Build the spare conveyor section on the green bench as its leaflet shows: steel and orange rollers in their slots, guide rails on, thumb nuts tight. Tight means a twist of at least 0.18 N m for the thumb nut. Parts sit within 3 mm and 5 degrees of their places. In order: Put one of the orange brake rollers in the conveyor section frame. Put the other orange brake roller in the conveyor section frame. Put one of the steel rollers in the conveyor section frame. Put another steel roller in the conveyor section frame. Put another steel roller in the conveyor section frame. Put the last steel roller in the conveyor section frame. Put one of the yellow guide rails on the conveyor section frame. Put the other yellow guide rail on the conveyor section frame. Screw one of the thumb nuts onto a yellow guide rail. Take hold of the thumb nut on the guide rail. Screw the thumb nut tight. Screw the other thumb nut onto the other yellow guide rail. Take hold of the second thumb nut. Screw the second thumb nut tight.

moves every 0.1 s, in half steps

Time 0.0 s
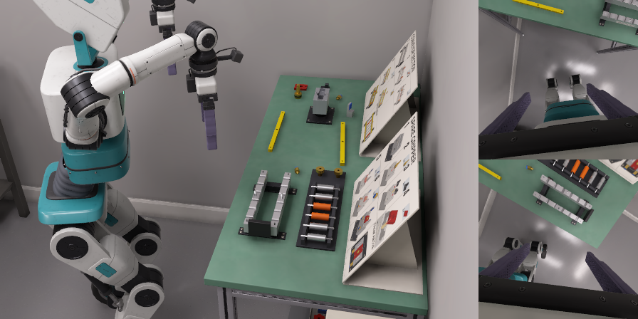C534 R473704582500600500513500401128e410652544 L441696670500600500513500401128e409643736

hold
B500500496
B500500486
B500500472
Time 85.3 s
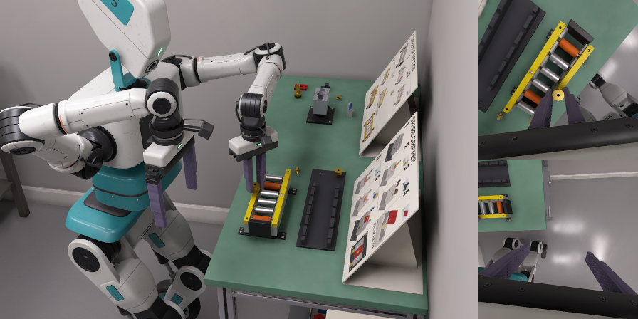C534 R457704509500600500459500409128e384652510 L501756589499600500409499458025e516693663

L502498498498516500500
L500498498500434500500e498486504
L498500500500398500500
L498500500500390500500
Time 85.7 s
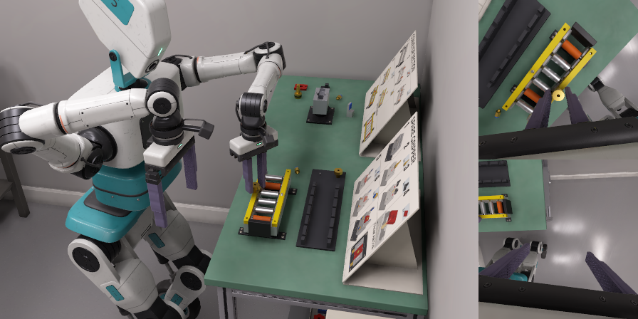C534 R458704509500600500459500409128e384652510 L501756589500600500418499443032e516691663

L500500502500390500500
L500500500500392500500e496482500
L500502500500392502500
L500500500500390502500
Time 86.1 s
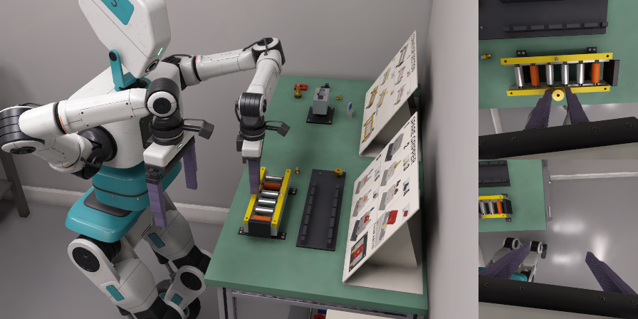C534 R457704509500600500459500409128e384652510 L501756589500600499497499400032e515688663

L500500500500390500500e494480500
L500500500500392500500
L500500500500392500500
L500500500500390500500
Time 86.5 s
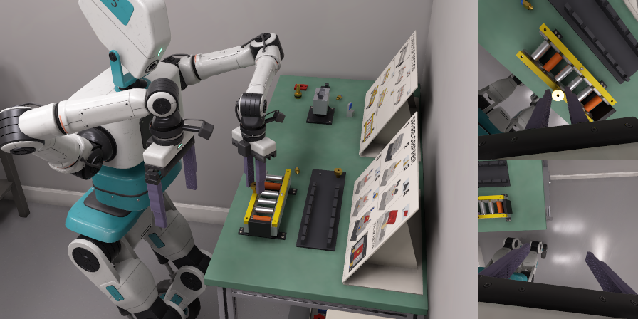C534 R457704509500600500459500409128e384652510 L501756589500600500573500431032e514684663

L498500500500392500500e492476500
L500498500500392500500
L500498500500390502500
L500500500500390502500
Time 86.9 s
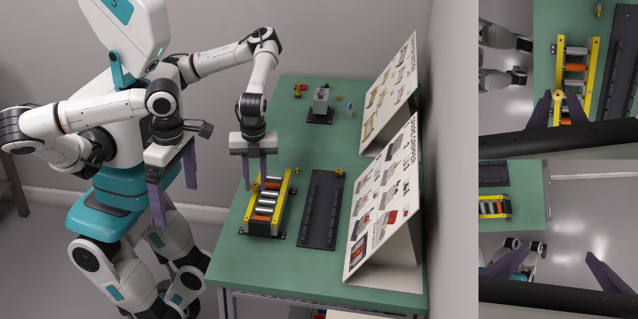C534 R457704509500600500459500409128e384652510 L501756589500600500600500508032e512680663

L500500500500392500500
L500500500500392498500e488472498
L500500500500392500500
L500500500500392500500
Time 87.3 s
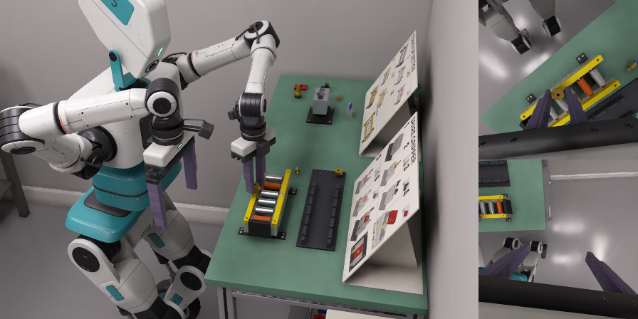C534 R457704509500600500459500409128e384652510 L501756589500600500569500572032e510675663

L500500500500390500500
L500500500500390500500e484470494
L500500500500392500500
L500500500500392500500
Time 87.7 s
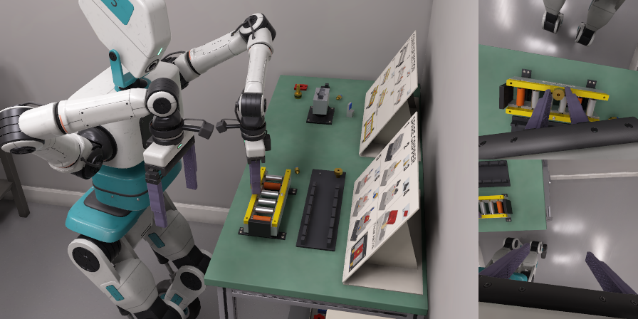C534 R457704509500600500459500409128e384652510 L501756589500600499482501598032e507669662

L500500500500392502500
L500498500500392502468
L500498500502390500500e474466488
L500500500502398500500
